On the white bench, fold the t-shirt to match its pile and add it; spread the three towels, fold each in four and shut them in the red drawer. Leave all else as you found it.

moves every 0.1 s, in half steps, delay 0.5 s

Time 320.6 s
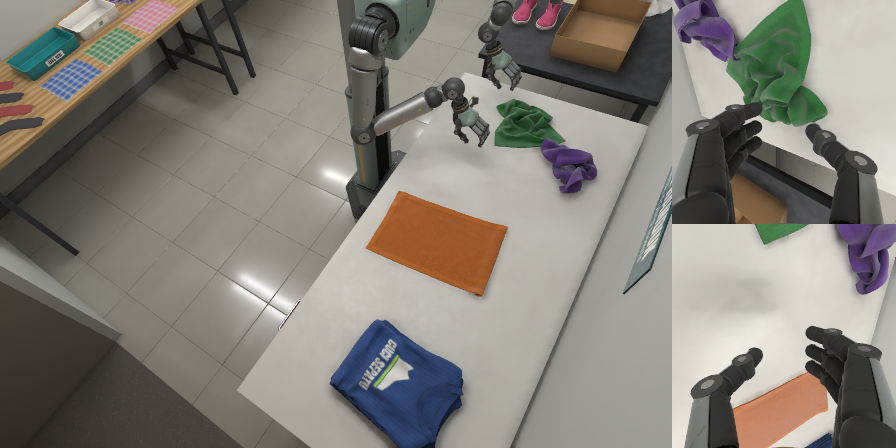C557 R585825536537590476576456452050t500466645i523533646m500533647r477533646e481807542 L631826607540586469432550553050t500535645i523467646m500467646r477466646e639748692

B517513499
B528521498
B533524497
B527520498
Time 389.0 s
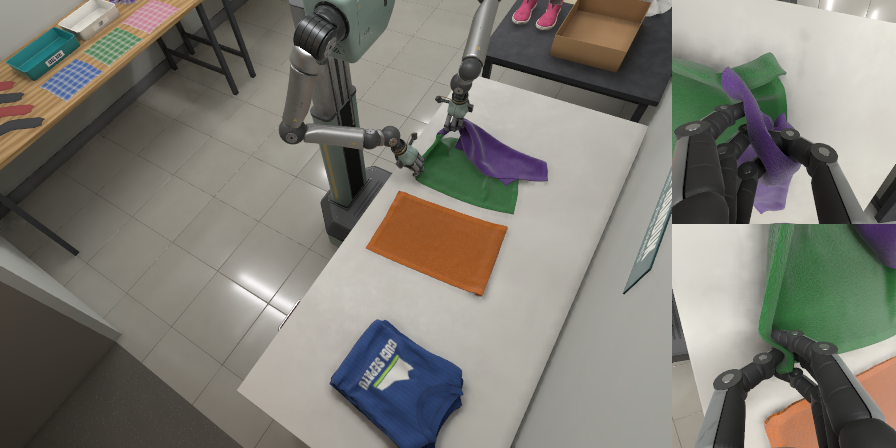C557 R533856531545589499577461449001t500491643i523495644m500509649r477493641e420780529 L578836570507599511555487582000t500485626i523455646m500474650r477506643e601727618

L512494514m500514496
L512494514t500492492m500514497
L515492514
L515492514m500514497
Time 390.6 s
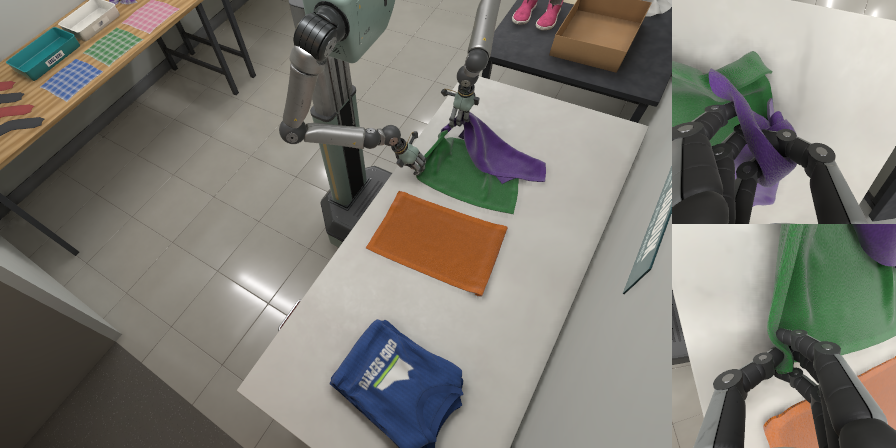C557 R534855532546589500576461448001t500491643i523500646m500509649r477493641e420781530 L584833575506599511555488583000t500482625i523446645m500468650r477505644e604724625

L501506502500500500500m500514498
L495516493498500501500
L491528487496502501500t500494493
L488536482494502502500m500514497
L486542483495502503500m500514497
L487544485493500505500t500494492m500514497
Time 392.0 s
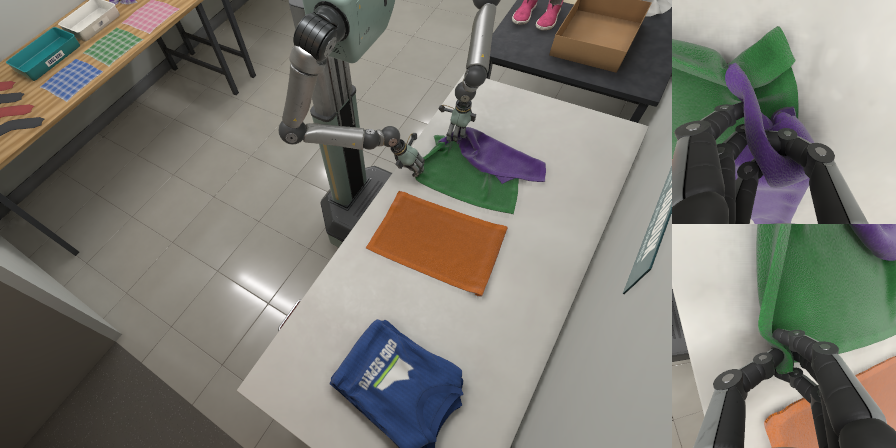C557 R532856531544590499577461449000t500491643i523497645m500509649r477493641e420780529 L581852567501600502556498583000t500482625i523457646m500472649r477507643e599736622

Lt500509509i500524501m500518497r500485503
Lt500544522i500536499m500517496r500476504
Lt500552520i500532498m500514495r500467503
L501500502t500556515i500524496m500509494r500463502
Lt500541502i500509497m500499496r500467499
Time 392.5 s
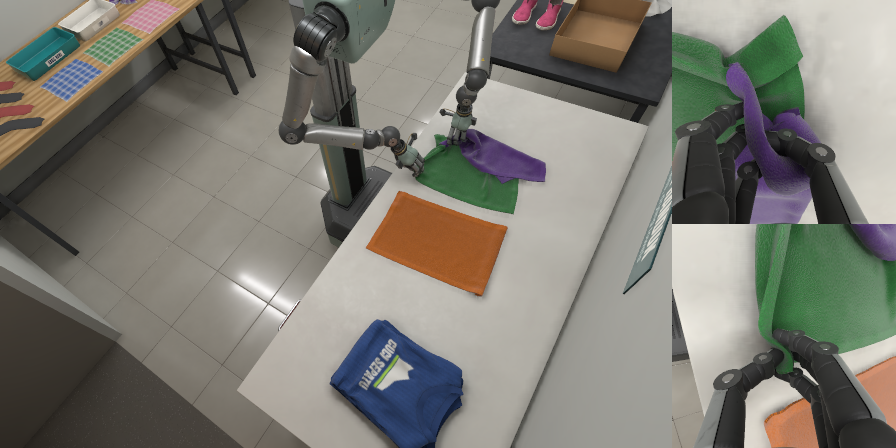C557 R532856531545590499577461449000t500491643i523497645m500509649r477493641e420781529 L581854566501600501556499583000t500482625i523457646m500472649r477507643e599736621

Lt500526497i500497499m500488500r500482500
Lt500512497i500491500m500483502r500495501
Lt500499500i500486501m500482502r500500501
Lt500497501i500481501m500484501r500498501
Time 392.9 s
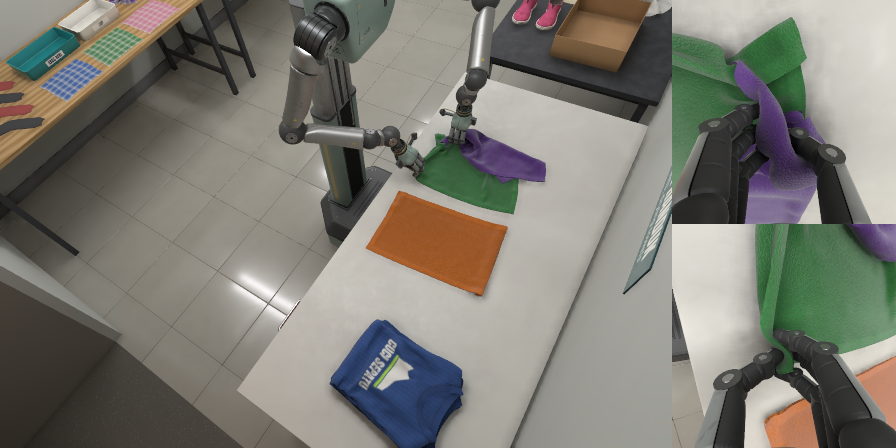C557 R532856531545589499577461449000t500491643i523497646m500509649r477493641e420781529 L581853566501600501556499583013t500515643i523483647m500484646r477484645e599736621

Lt500500502i500478501m500486501r500494501
Lt500505501i500478500m500487500r500491500
Lt500509501i500481500m500487500r500489500
Li500487500r500491500
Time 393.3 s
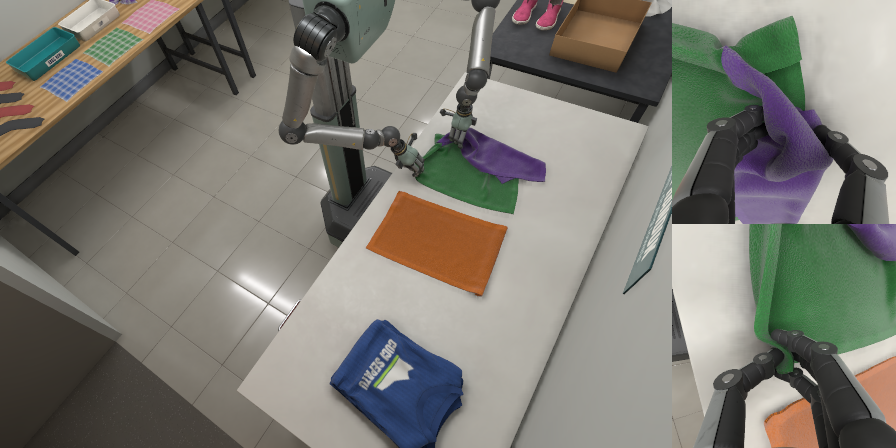C557 R532856531545590499577461449000t500491643i523495645m500509649r477493641e419781529 L582854566501600501556498583058t500546643i523481646m500470646r477462646e599737621

Lm500494500
Lt500503500
hold
Li500499500
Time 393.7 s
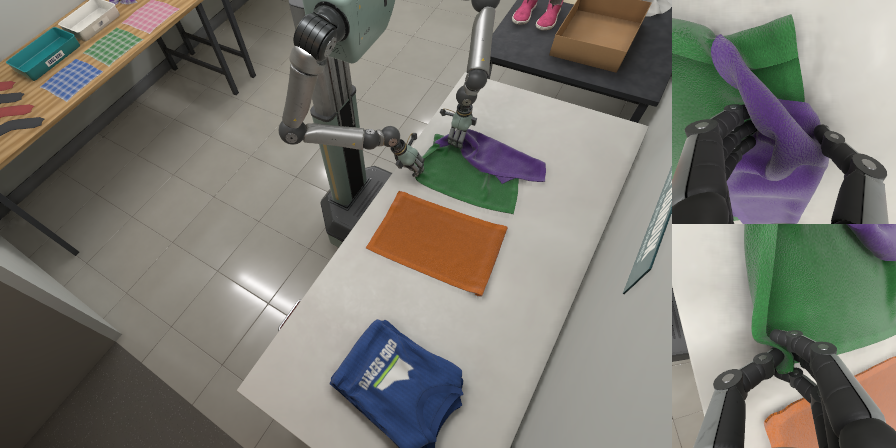C557 R532856531545590499577461449000t500491643i523494644m500509649r477493641e419781529 L582854566501600501556498583072t500546644i523459647m500456647r477456647e599737621

hold
hold
hold
hold
hold
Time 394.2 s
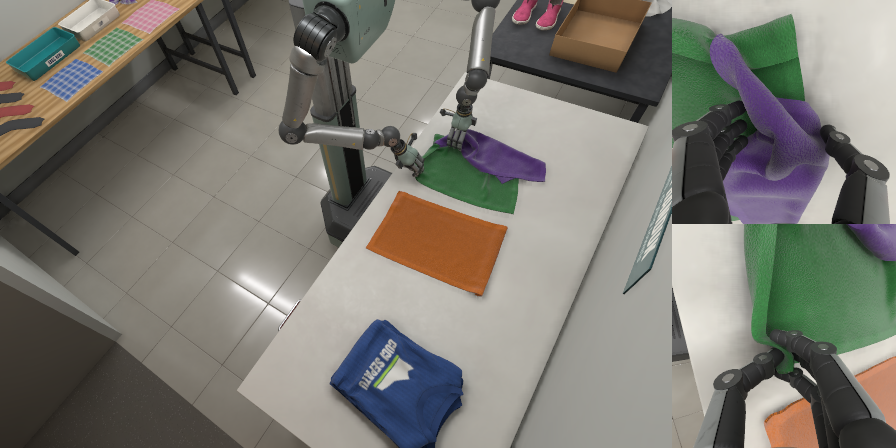C557 R532856531545590499577461449000t500491643i523494644m500509649r477493641e419781529 L581854566501600501556498583086t500553645i523449647m500449647r477449647e599737621

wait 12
L501498502498494501500t500496500i500503500m500504500r500503500
L504498502498488501500t500495500i500504500m500505500r500504500
L506498501498484501500t500495500i500504500m500505500r500504500
L507498500498482501500i500505500m500505500r500505500
L506498501498484501500t500498500i500505500m500505500r500505500
L504500502500486500500t500498500i500505500m500505500r500505500
Lt500497500i500505500m500505500r500505500
L500498500499498498500t500497500i500505500m500505500r500505500
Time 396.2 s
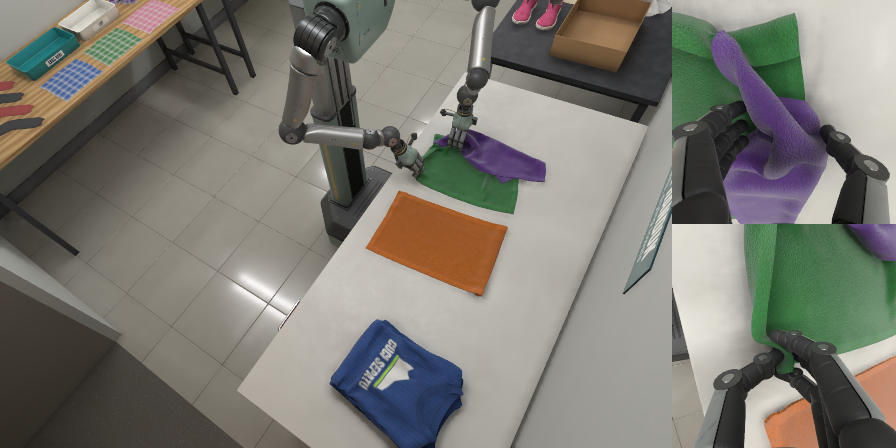C557 R532856531545590499577461449000t500491643i523494644m500509649r477493641e419781529 L582854566500600501551499586080t500550645i523451647m500452646r477451647e599737623

Lt500496500i500505500m500505500r500505500
Lt500496500i500505500m500505500r500505500
Lt500495500i500505500m500505500r500505500
Lt500495500i500505500m500505500r500505500
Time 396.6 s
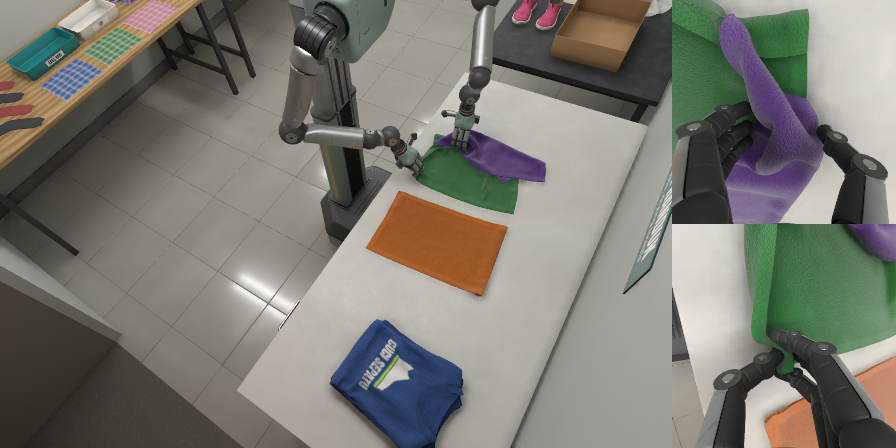C557 R532856531545590499577461449000t500491643i523494644m500509649r477493641e419781529 L584854566500600500541500591073t500548645i523457647m500457646r477456647e599738624

Lt500495500i500505500m500505500r500505500
Lt500495500i500505500m500505500r500505500
Lt500495500i500505500m500505500r500505500
Lt500495500i500505500m500505500r500505500
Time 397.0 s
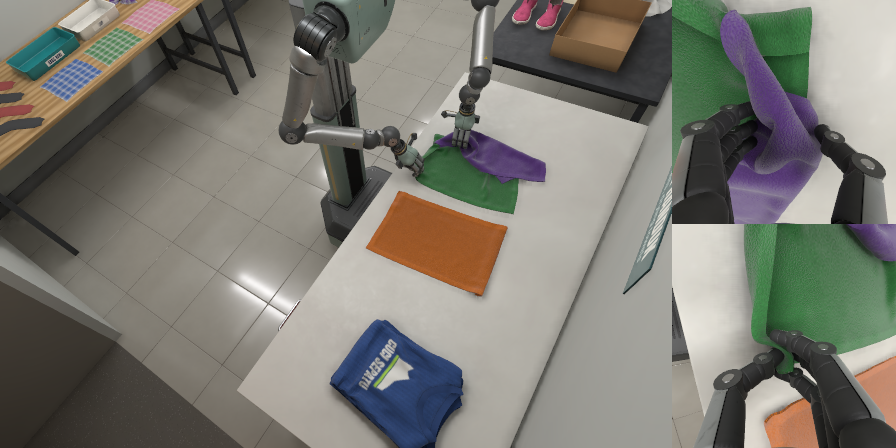C557 R532856531545590499577461449000t500491643i523494644m500509649r477493641e419781529 L584854566500600500541500591063t500544645i523462647m500463646r477462647e599738624

Lt500495500i500506500m500505500r500505500
Lt500495500i500506500m500505500r500506500
Lt500495500i500506500m500505500r500506500
Lt500495500i500506500m500505500r500506500
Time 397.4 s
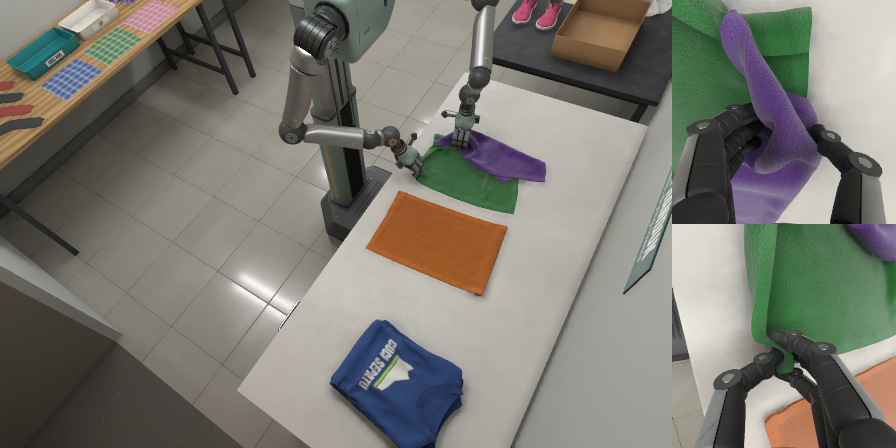C557 R532856531545590499577461449000t500491643i523494644m500509649r477493641e419781529 L584854566500600500541500591053t500539645i523467647m500468647r477467647e599738624

Lt500495500i500506500m500505500r500506500
Lt500495500i500506500m500505500r500506500
Lt500495500i500506500m500505500r500506500
Lt500495500i500506500m500505500r500506500
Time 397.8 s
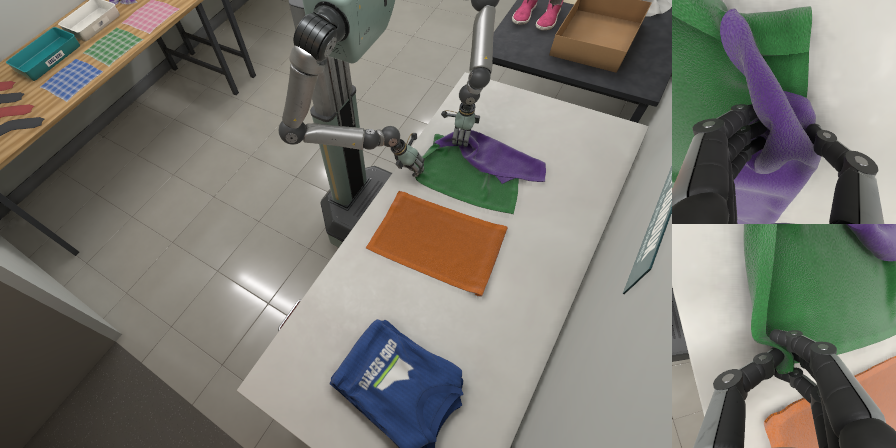C557 R532856531545590499577461449000t500491643i523494644m500509649r477493641e419781529 L584854566500600500541500591043t500534645i523474647m500474647r477473647e599738624

Lt500495500i500506500m500505500r500506500
Lt500495500i500506500m500505500r500506500
Lt500495500i500506500m500505500r500506500
Lt500494500i500507500m500505500r500506500
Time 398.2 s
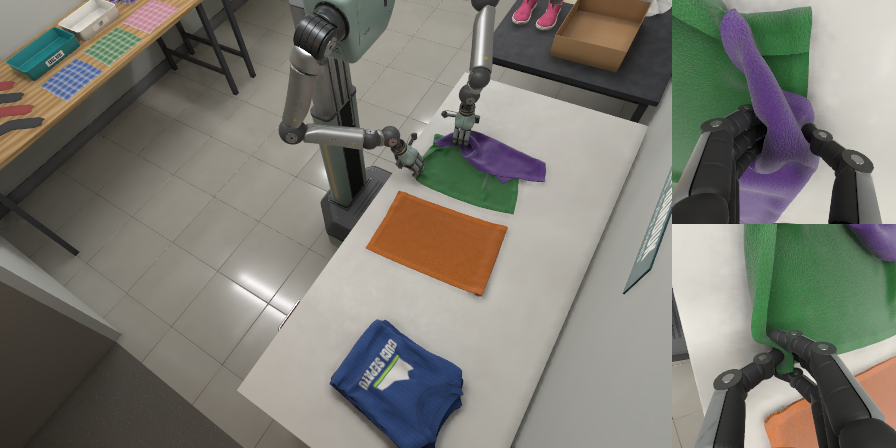C557 R532856531545590499577461449000t500491643i523494644m500509649r477493641e419781529 L584854566500600500541500591032t500529645i523480647m500479647r477480647e599738624

Lt500494500i500507499m500506500r500507499
Lt500494500i500508499m500506500r500507499
Lt500494500i500508499m500506500r500507500
Lt500493499i500507499m500506499
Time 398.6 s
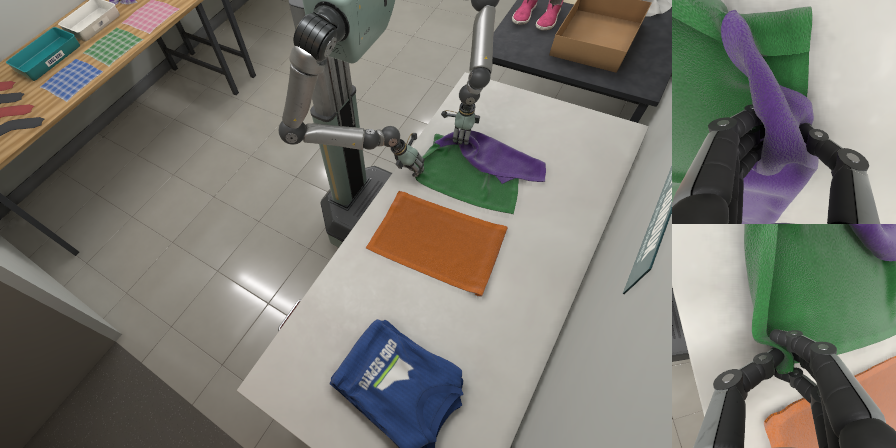C557 R532856531545590499577461449000t500491643i523494644m500509649r477493641e419781529 L584854566500600500541500591023t500525645i523486647m500484647r477486647e599738624

Lt500493499i500508499m500507500r500506500
Lt500497499m500507499r500506499
Lt500498499m500507499
Lt500491497i500507497m500505498r500505498
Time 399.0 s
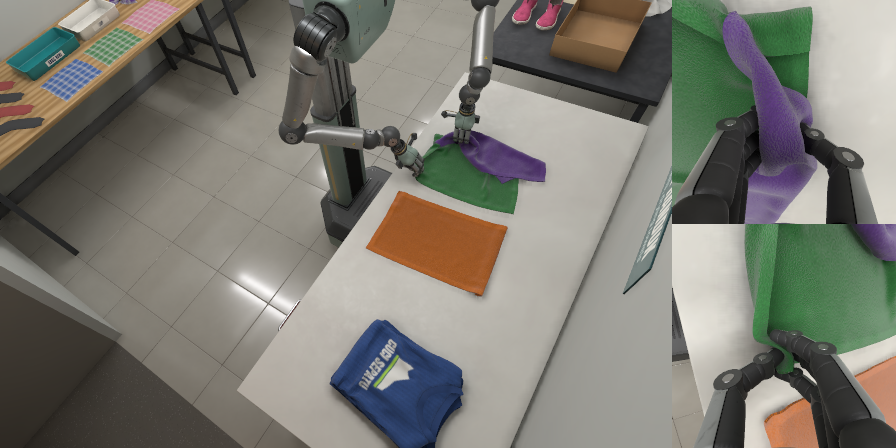C557 R532856531545590499577461449000t500491643i523494644m500509649r477493641e419781529 L584854566500600500541500591012t500520646i523492648m500490647r477493647e599738624

Lt500480493i500511495m500509496r500508496
Lt500472487i500515492m500513493r500512493
Lt500471486i500516492m500514493r500512494
Lr500511494
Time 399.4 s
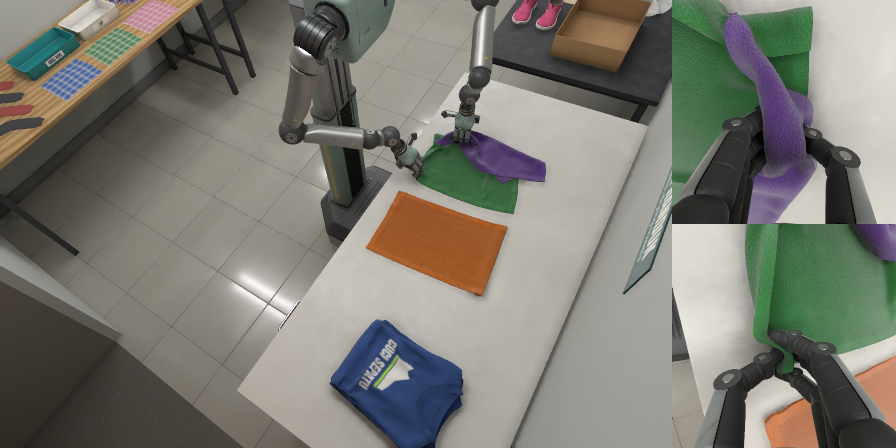C557 R532856531545590499577461449000t500491643i523494644m500509649r477493641e419781529 L584853566500600500541500591009t500520647i523495649m500494648r477497648e599738624

hold
Lr500507496
hold
hold
